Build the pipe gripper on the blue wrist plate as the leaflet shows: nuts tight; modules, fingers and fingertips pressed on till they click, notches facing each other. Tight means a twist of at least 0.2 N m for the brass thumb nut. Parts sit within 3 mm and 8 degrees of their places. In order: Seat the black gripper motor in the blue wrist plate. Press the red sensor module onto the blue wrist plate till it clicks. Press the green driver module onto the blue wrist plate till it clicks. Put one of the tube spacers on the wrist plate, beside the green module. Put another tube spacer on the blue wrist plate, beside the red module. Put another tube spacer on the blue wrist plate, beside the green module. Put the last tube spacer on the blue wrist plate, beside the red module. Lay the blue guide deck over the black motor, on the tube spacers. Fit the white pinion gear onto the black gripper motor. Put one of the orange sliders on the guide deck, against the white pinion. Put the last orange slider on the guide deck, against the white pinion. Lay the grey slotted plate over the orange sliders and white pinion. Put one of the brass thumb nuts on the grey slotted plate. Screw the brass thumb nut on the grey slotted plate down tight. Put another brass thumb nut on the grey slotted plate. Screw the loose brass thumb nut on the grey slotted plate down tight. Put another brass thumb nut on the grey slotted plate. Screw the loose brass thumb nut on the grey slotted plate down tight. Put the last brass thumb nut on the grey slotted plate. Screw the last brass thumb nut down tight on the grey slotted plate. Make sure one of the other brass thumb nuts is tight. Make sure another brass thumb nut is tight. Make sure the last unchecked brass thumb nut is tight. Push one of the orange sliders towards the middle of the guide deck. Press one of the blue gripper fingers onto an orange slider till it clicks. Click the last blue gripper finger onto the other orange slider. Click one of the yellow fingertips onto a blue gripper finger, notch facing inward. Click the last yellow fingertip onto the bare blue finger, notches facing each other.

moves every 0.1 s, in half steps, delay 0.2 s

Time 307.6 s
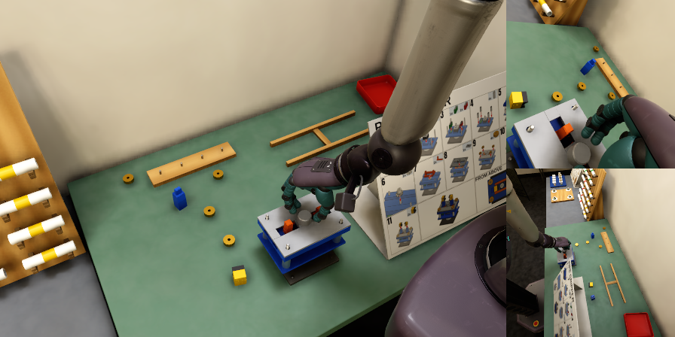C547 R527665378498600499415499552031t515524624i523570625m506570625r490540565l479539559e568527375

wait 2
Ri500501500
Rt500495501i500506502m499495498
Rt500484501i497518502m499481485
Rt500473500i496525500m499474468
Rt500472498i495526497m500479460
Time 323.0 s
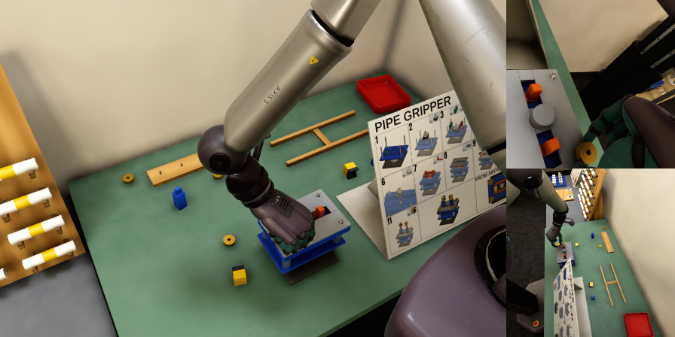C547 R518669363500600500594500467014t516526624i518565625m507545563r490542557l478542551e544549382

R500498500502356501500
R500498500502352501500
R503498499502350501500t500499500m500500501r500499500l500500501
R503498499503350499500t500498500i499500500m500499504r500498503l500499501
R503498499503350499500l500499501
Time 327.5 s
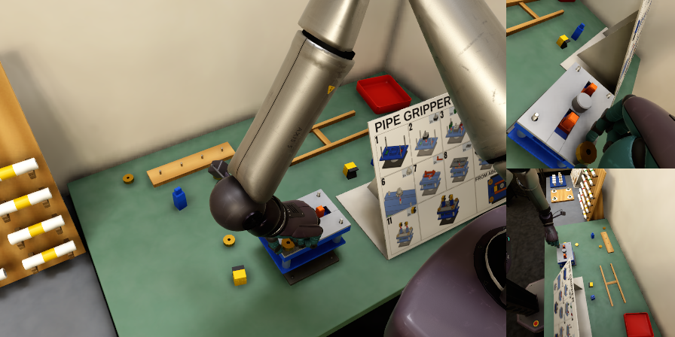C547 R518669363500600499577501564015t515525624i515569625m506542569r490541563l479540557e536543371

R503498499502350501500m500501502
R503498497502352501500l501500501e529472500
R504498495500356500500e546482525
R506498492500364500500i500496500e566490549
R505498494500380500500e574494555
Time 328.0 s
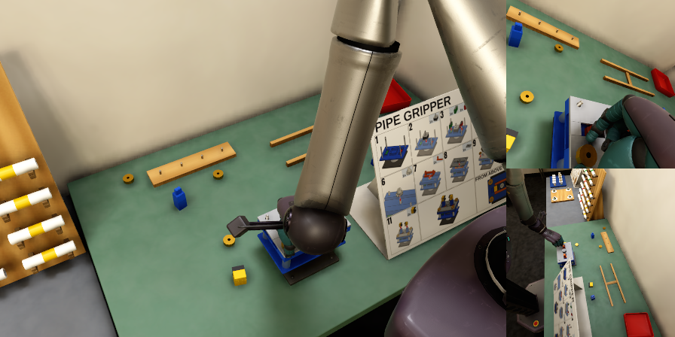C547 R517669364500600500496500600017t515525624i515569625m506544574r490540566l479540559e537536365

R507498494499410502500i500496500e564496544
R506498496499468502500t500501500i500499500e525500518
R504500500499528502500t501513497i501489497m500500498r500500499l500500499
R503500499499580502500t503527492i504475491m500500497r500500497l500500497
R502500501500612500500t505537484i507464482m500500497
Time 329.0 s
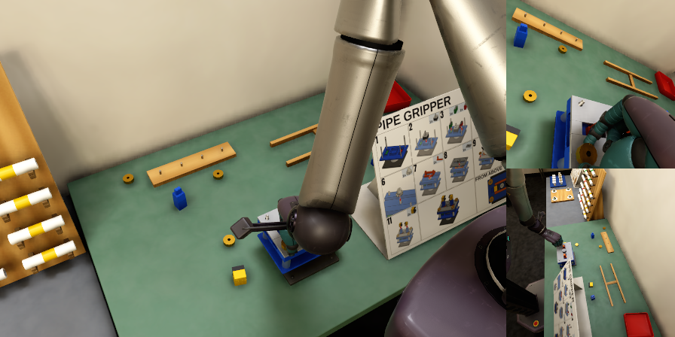C547 R517669364499600500503500600008t510529623i516561624m506544569r490540561l479540555e538537367

R504500495498652499500t510521493i502484494m500500497r500501497l500500498
R503500497498652499500t510517495i501486495m500500497l500501498
R502500496498650499500t507513497i501489497m500500497r500501498
R501500498498650499500t504512497i501490497m500501498r499501498l500501499
R500500500498648499500t502509498i501492498r500501499
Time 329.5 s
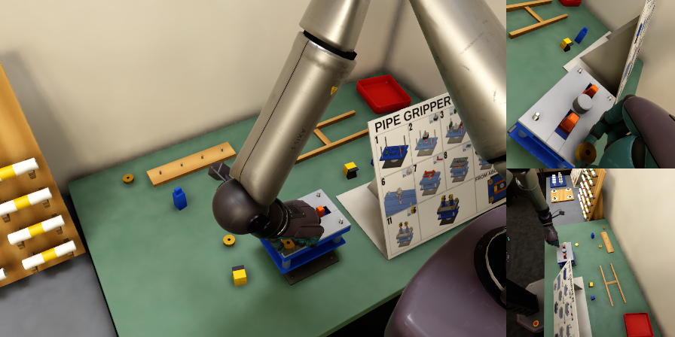C547 R518669363499600501587500550009t515529624i515563625m506544564r490541558l479541552e536543371

R500500500497634501500t500503499i500497499m500500501r500500501
R500500500497608501500t499499500i500501500l500499501
R500500500497548501500t500497500i500503500
R502498501500484500500t500496500i500503500
R503498499500424500500
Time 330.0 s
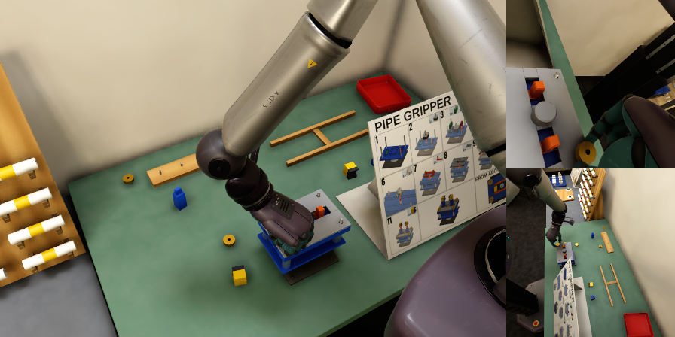C547 R518669363500600500593500464012t515528624i515565625m507544564r490542557l478541552e543549381

R501498498500384500500i500502500m500500502r500500502l501500501
R501498498500364500500m500499505r500499504l500500503
R500498500502354501500m500500504l500500503
R502498501502352501500i500501500m500498504r500500504l500500503
R502498501502350501500m500499504r500501503
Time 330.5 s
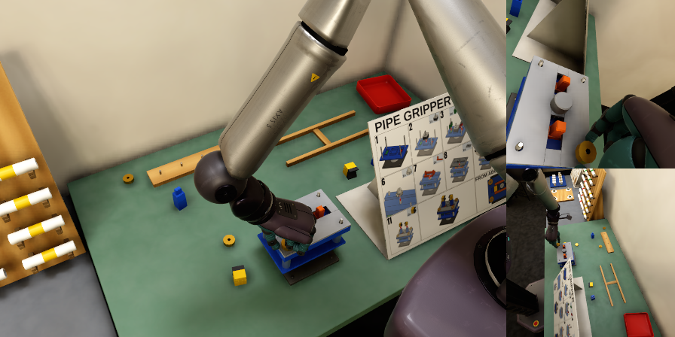C547 R518669363500600499598500520016t515524624i515568625m507543567r490541561l478541554e539547377

R503498499502350501500r500500502l500500502
R501498498502350501500m500500502r500500502
R503498497502350501500m500500502
R503498497500352500500m500501502r500499502l501498502
R504498495500354500500l501498502e537474510
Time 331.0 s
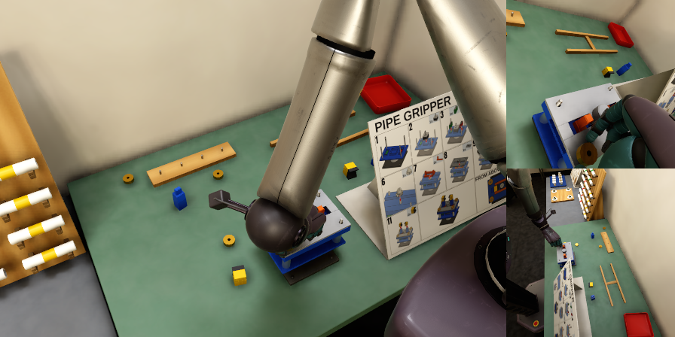C547 R517669364499600500534500594016t515524624i515569625m507542572r490541565l478541557e536540368

R505498494500360500500t500502500i500497500m500501501e561486540
R507498494500374500500t500504500i500495500e573492552
R507498494500392500500
R506498496501444503500t500503500i500496500
R505498498501504503500t501506499i501493498r500500499
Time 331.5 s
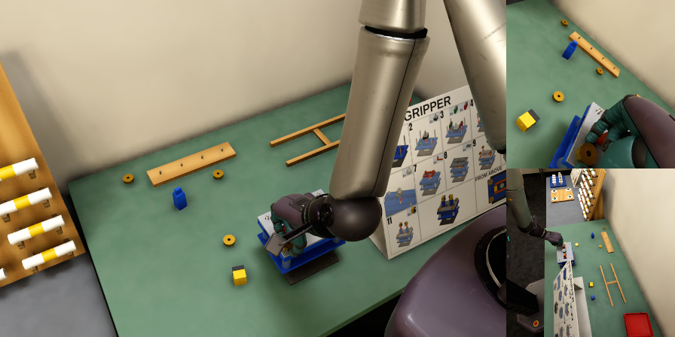C547 R517669363500600500444500583013t515526624i515566625m507543574r490540566l479539559e544535370

R504500500499564502500t502520494i504478492m500500498r500500497l500501498
R502500501500602500500t503530488i506469485m500500497l501500497e442512468
R502498501500626500500i505470486m500500497r500500497l501500497
R503498499500640500500t505531487i505470486m500500497r500500497l501500498
R505498498500646500500i505472487m500500497r500500497l500500498
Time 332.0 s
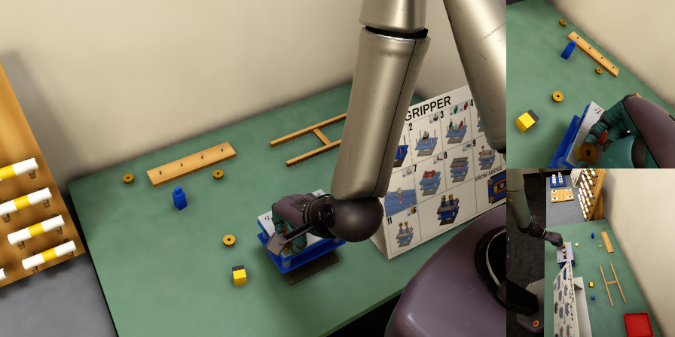C547 R517669363499600500459500591008t514529624i516562624m507543571r491540563l479539557e544536371

R505498498498650499500t507529489i505475489m500500497r500500497l500500498e472532505
R504498495498650499500t507526491i504478491m500500497r500500497l500500498
R504498495498652499500t508522492i503481492m500500497l500501498
R503498497498652499500t507519494i501483494m500500497r499501498l500501498
R501500498498652499500t509519494i497483493m500500497l500501498
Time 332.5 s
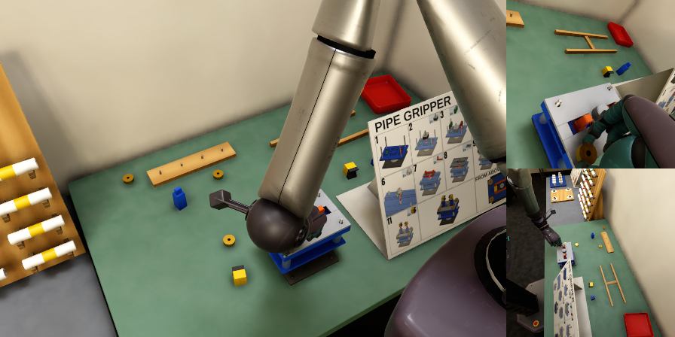C547 R518669363499600500553500585008t512529624i521561625m507543567r491540559l479540554e536540369

R501500498496650498500t508520493m500501498r500501499
R501498498498650499500t506518494i501483494r500501499
R500498500498640499500t501509498i501492498
R500498500498622499500t497500500i501500500m500499501r500499500l500500501
R502498501497590501500t497498500i501502500r500499501
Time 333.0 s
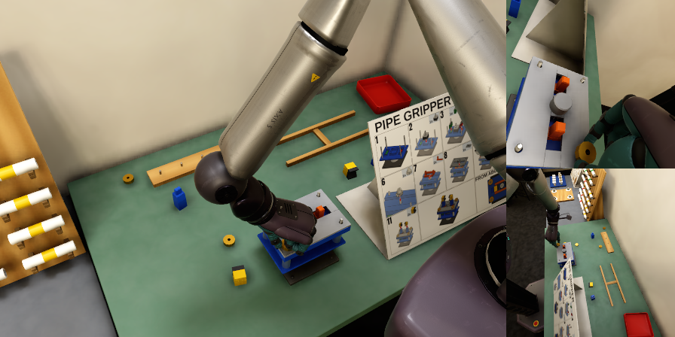C547 R518669363500600500600500500009t516529624i516563625m507544563r490541557l479541551e539547377

R500500500499554502500t499496500i501503500
R502500501
hold
Rm500500503r500500502l500500501
Rt501499500i499501500m500500506r500500503
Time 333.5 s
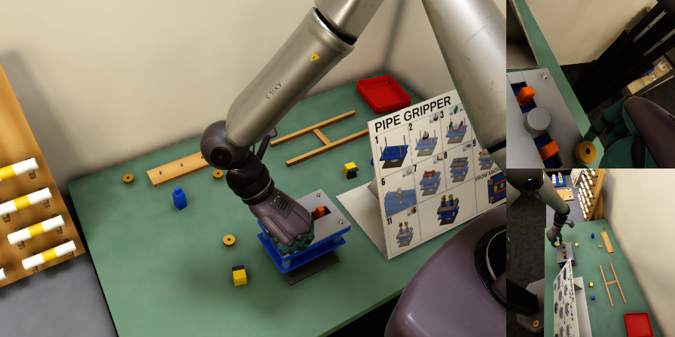C547 R518669363500600500588500453015t513525624i517566625m507543564r490540558l478541552e546549384

Ri498502500m500500506r500499503l501497503
R503498499500482500500m499500506r500500502l501498504
R503498499500456500500r500500502
R503498497500420500500r500500502l500500502
R503498499500390500500m500501501r500500502l500500502
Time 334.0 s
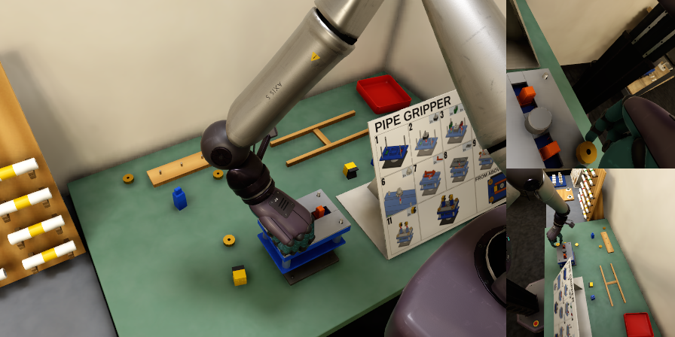C547 R518669363500600500590500456016t514524624i516568625m506543572r490540562l479538556e546549384

R501498498500368500500m500501501r500500502
R501498498502356501500r500500502
R501498498502352501500m500500501l500501501
R501498498502350501500r500501501
R502498501503350499500
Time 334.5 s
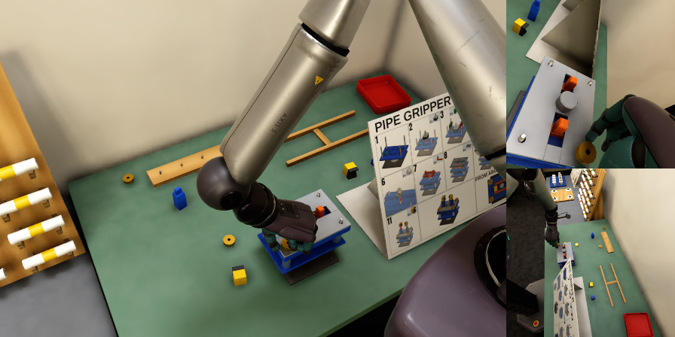C547 R518669363499600499595501532017t514524624i516569625m506544574r490540565l479539559e539547377

R503498499502350501500
R501498498502350501500
R502498496502352501500e522466486
R503498497500352500500
R504498495500354500500e558482532
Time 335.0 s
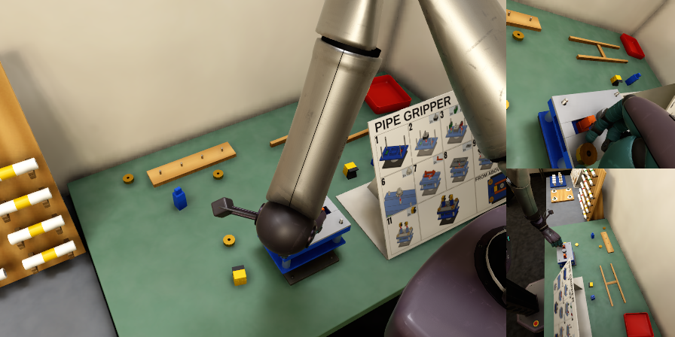C547 R517669364500600500522500598017t514524624i516569625m506543574r490540566l479539559e536540368

R507498494500364500500t501504500i500496500
R508498493499382502500e577492552
Ri499496500e556496536
R505498498499486502500t500499500i499499500
R504498500499548502500t501510498i502488497m500500499r500500499l500500499
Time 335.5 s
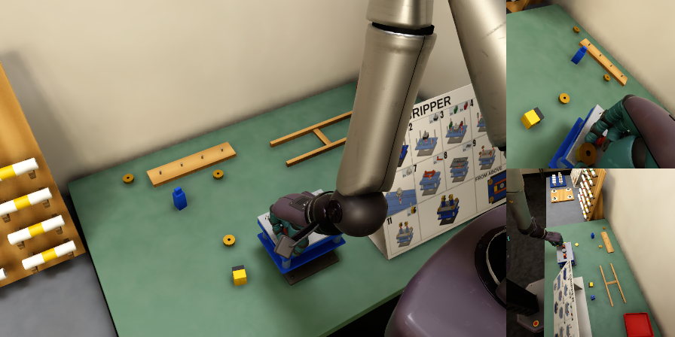C547 R517669363500600500436500577013t515527624i516566625m506543574r490540566l479539559e546535372

R502500501500596500500t502525491i504474489m500500497r500500497l500500497e443512470
R503500499500624500500t503528490i505472488l501500497
R503500499501640498500t504529489i505473488m500500497r500500497
R503498497501648498500t506532487i506472487m500500497r500500497l501501498e454526486
R503498497501650498500t506531487i505474488m500500497l500500498
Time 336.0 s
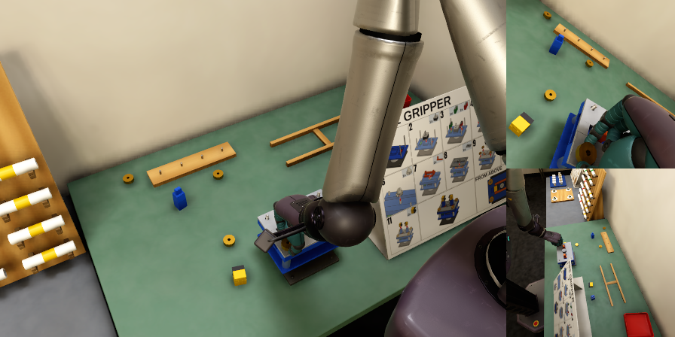C547 R517669363499600499471500596008t513529624i515562624m506543572r491540563l479539557e543537371

R504498495498652499500t508528489i504477490m500500497r499500497l500500498
R504498495498652499500t508525491i504480492m500500497l500500498
R503500497498652499500t507522492i503482493m500500497r500501497l500501498
R502498496498652499500t506519494i503484494m500500497l500501498
R501500498498652499500t505518494m500500497r500501498
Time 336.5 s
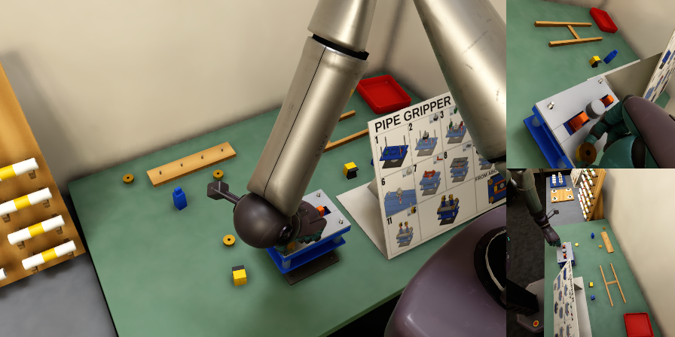C547 R518669363499600500566500575008t514529624i517562625m506544567r490540559l479540553e537542371

R503498499498652499500i502484494m500501498r499501499l500501499
R502498501498642499500t502510497i500491497r500501500
R502498501498626499500t500501500i500499500m500500501r500500501l500500501
R502498501498584499500t500498500i501502500l500499501
R501498498500522500500t500497500i500503500
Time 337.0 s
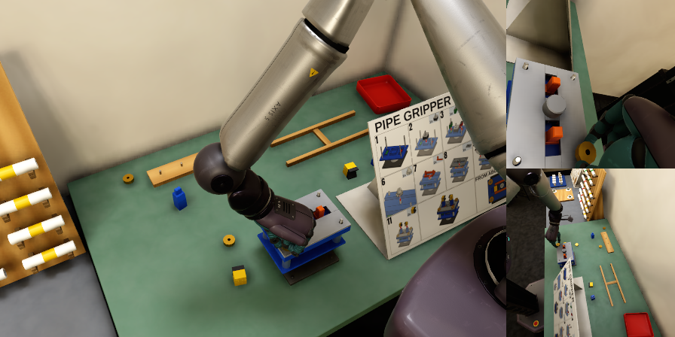C547 R518669363500600500599500485010t515529624i516563625m506544563r490542557l478542551e541549380

R501500498499458502500m500500501
R501500498499406502500
R501500498500376500500t501498500i500501500m500499504r500499503l501500502
R503498499500360500500i500502500m500500506r500499504l500500502
R503498499502354501500m500500506l501499505
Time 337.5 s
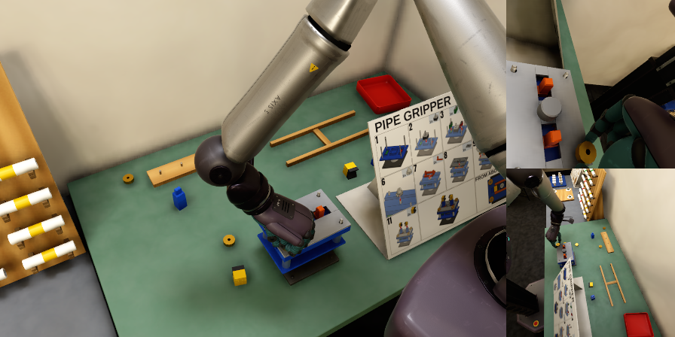C547 R518669363499600499600501490014t514526624i516566625m506544565r490541558l478541553e543549381

R502498501502350501500t500500501i499502501m500500502r500500502
R500498500502350501500m500500502r500500502l501499504
R501496498502350501500m500500502r500500502l500500502
R501498498502350501500r500500502e508464473
R503498497502350501500m500500502r500500502l500500501
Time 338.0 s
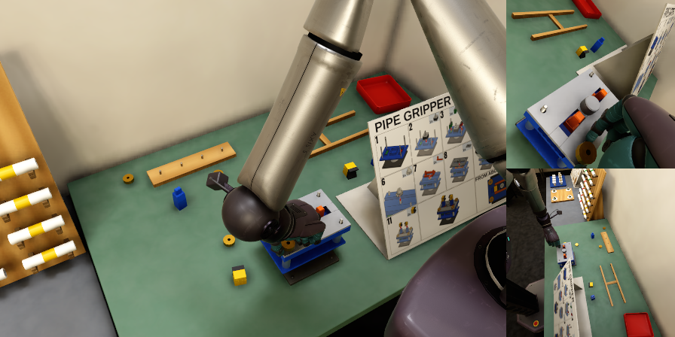C547 R518669363500600500563501578017t515525625i515570626m507543572r490540563l479539558e537544372

R503498497502352501500r500500502
R504498495500356500500e547476517
R505498494500364500500t500504500i500495500
R507498494500380500500t501513497i502486497m500500499r500500499l500500499
R507498494500410500500t502528491i504473490m500500497r500500497l500500497
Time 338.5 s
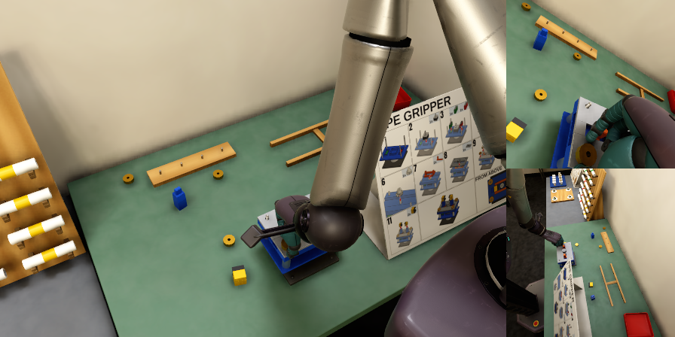C547 R517669364500600500468500595016t515525625i515569626m507543574r490540566l479539560e540537369

R507498499499470502500t504536484i506467483l501500497
R504498500499530502500t502526490i505475489m500500497r500500497
R504498502499584502500t501523491i504477490m500500497r500500497l501501498e452510474
R504498502500618500500t501522492i504478491m500500497l500500498
R504498502500636500500t502521493i504480493m500500497r500500497l500500498e442520472
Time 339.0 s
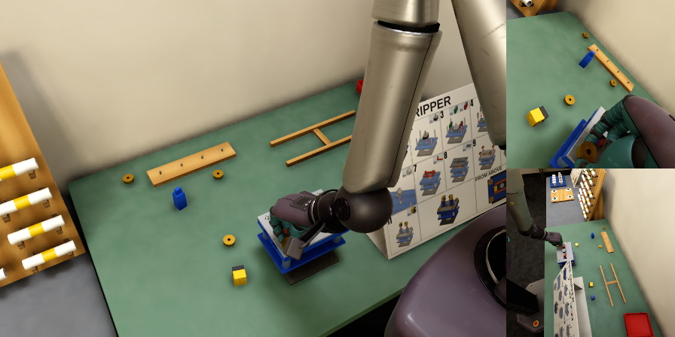C547 R517669363500600500438500579008t516531624i515563625m507543570r490540562l479539557e548535373

R504498500501644498500t502520493i503483494m500500497l500500498
R505498498501648498500t502519493i502484494m500500497r500501497l500501498
R505498498499650497500t503518494i501485495m500500497l500501498
R506498496498652499500i502486495m500501498l500501498e492538527
R504498495498652499500t503519494i503485495m500501498r499501499
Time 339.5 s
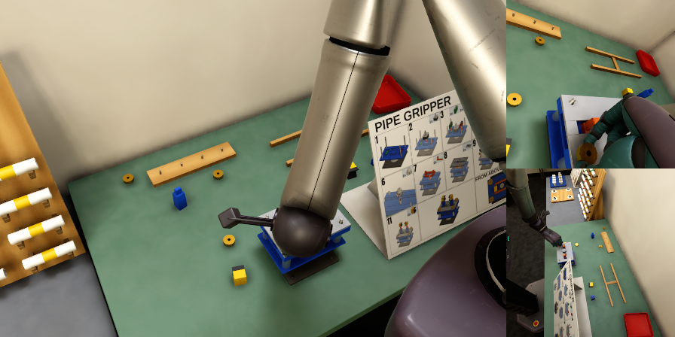C547 R517669364499600500525500597009t514529624i516562625m507543565r490541558l479540553e537539368

R503498497498650499500l500501499
R503498497498650499500
R502498496498650499500m500501500r500501499
R502498496498646499500t502513496i501489496
R501498498498628499500t501504499i500497499m500499500
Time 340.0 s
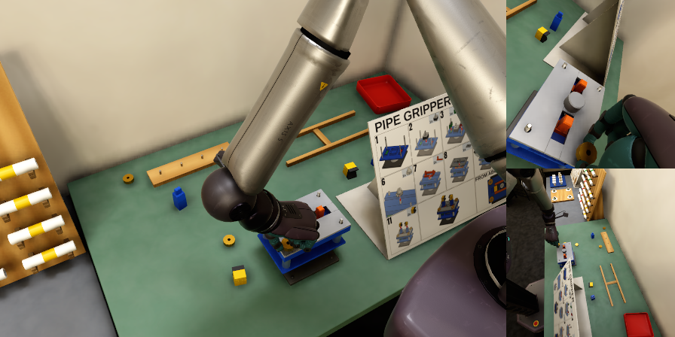C547 R518669363499600501596500529009t515529624i517562625m507544563r490542557l478542551e537546375

R501498498497598501500t500498500i500501500m500499500r500499501
R501498498497538501500t500496500i500503500
R503498499499476502500
R503500499500418500500
R503500499500382500500t500499500i500501500m500500503r500500502l500499501
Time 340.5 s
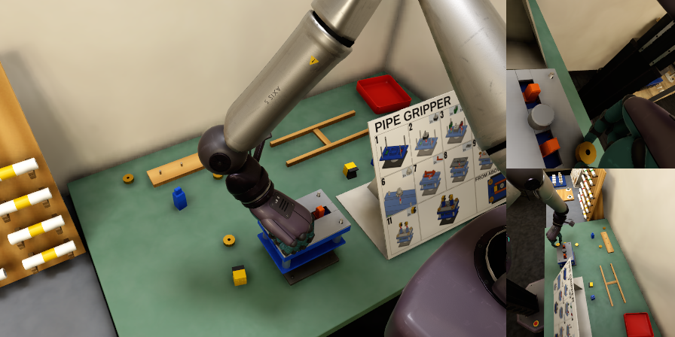C547 R518669363500600500592500462012t515527624i517565625m507544563r490541557l478542551e545550383

R501498498500362500500i499502500m500500506r500500504l500500503
R500498500502354501500m500500506r500499503l500499504
R500498500502350501500m499500506r500499506l501497504
R503498499502350501500t500499501i499501501m499500505l501498504
R503496499502350501500m500500502r500500504l501499504
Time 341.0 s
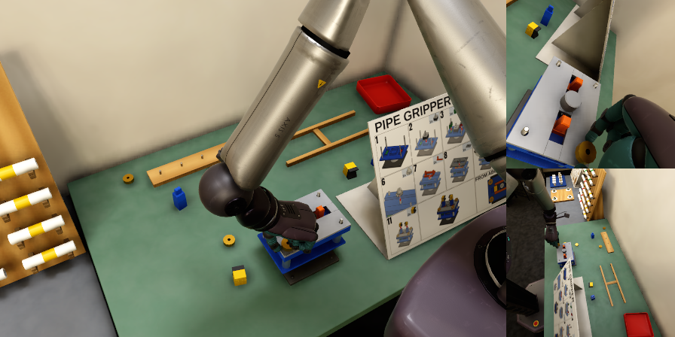C547 R518669363500600499591501541016t515525624i516568625m507544569r490541561l478541555e538547376

R503496499502350501500m500500502l500500502
R501498498502350501500l500500501
R502498496500350500500e527470494
R502498495500352500500m500500501
R505498494500356500500t500507500i500494500l500500501e566486543
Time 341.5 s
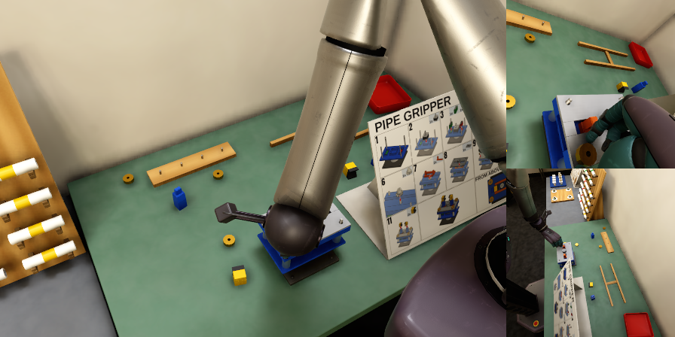C547 R517669364499600500513500599017t515524625i515569626m506544573r490540566l479539559e537539368

R507498494500372500500t501511497i501488497m500500499l501500500e576492550
R507498494499392502500t503524492i504476491m500500497r500500497l501501498
R508498497501428503500t503532487i505470486m500500497
Rt501523491i503478491m500500497r500500497l501500497
R505498498t502527489i504474488m500500497r500500497l500500498
